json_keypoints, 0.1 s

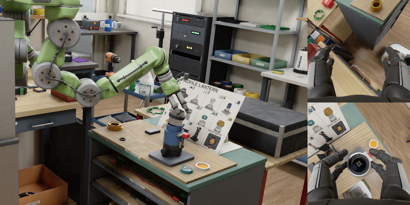R 527 -407 233, 42 -27 -86, -55 -84 0, 50, tips 18 -33 147, 18 33 147, -18 35 146, -18 -35 147. L 340 347 201, 52 -37 -77, -76 -62 -22, 126, tips 18 74 147, 18 -74 147, -18 -74 147, -18 74 147. Base. Camera -702 -1548 744, 66 70 -28, 74 -66 8
{"right": {"points": [476.4, -373.7, 337.0, 546.3, -377.2, 233.3, 507.8, -435.8, 233.1], "thumb": [18.1, -33.2, 146.8], "index": [18.4, 32.9, 146.8], "middle": [-18.4, 34.9, 146.3], "ring": [-18.4, -34.7, 146.6]}, "left": {"points": [277.7, 391.2, 293.3, 284.6, 302.2, 184.8, 395.3, 392.2, 216.4], "thumb": [18.4, 74.0, 146.6], "index": [18.4, -74.1, 146.5], "middle": [-18.4, -74.1, 146.5], "ring": [-18.4, 74.1, 146.5]}, "base": [0.0, 0.0, 0.000]}

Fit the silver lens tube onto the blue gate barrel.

{"right": {"points": [475.5, -373.2, 334.8, 547.5, -378.2, 232.6, 508.9, -436.9, 232.5], "thumb": [18.2, -33.5, 147.0], "index": [18.4, 33.2, 146.8], "middle": [-18.4, 15.7, 141.8], "ring": [-18.4, -14.5, 141.8]}, "left": {"points": [277.1, 391.7, 293.4, 284.0, 302.6, 185.0, 394.6, 392.6, 216.6]}, "base": [-0.1, 0.2, 0.000]}
